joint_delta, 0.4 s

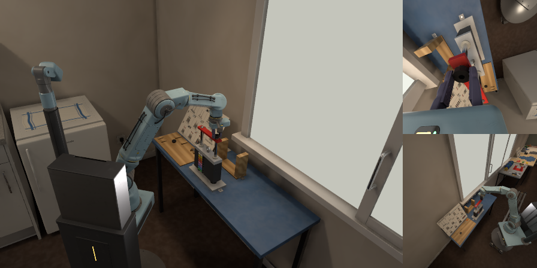R joints 70 24 30 89 -36 84 -99, 394 -378 333, 0 0 -100, -60 80 0, 28. Torso joints 449. Base. Camera -909 -572 1108, 85 17 -50, 22 -98 3

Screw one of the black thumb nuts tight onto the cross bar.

R520505526499487504363472 B500500500
